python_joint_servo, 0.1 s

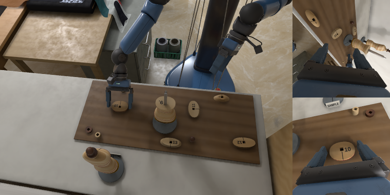R joints 22 23 47 43 -36 119, 668 -354 32, 72 15 -68, 20 -98 0, 94. L joints -26 -8 121 -2 -74 -89, 475 29 204, 59 -25 -77, 69 -34 64, 79. Torso joints 803. Base. Camera 1021 -45 891, -44 -20 -88, -31 95 -6
right.servo_j([0.381, 0.399, 0.825, 0.747, -0.635, 2.081])
right.gripper.move(0.094)
left.servo_j([-0.460, -0.133, 2.117, -0.039, -1.294, -1.560])
left.gripper.move(0.079)
torso.move(0.803)
base.move(0.000, 0.000, 0.000)

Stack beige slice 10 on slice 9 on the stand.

right.servo_j([0.380, 0.409, 0.796, 0.764, -0.620, 2.060])
right.gripper.move(0.068)
